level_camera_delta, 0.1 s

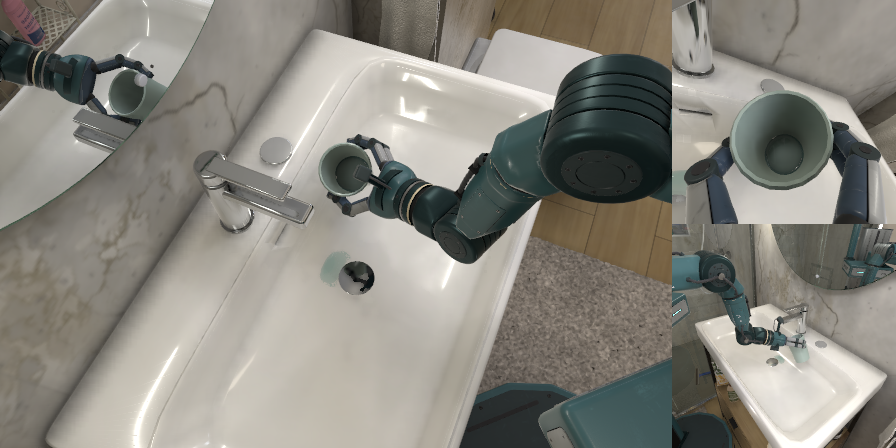R -28 645 426, -66 38 65, 46 -48 75, 66, tips 0 -43 122, 10 37 123, -10 39 123. Camera 798, -6 89 46, 100 7 0

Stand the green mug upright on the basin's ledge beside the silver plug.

R497478535483506506485t500528496i500476496m500474496
